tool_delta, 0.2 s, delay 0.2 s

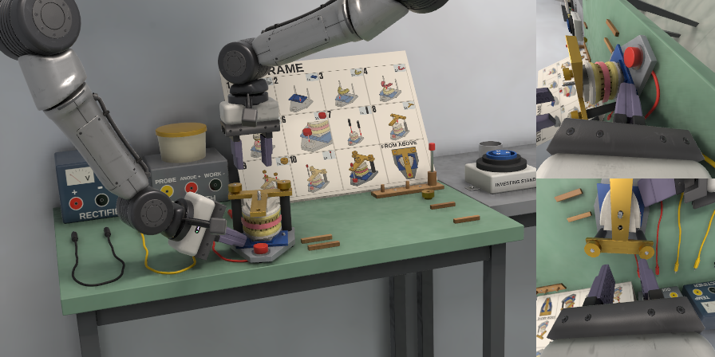R -49 345 1406, 0 100 0, -98 0 -22, 39. L -85 455 1312, 77 48 43, -41 88 -24, 0. Base. Camera 1337, -2 26 96, 100 6 0

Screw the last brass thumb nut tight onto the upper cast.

R475399525500500498500 L500503502499500500500 B500500500
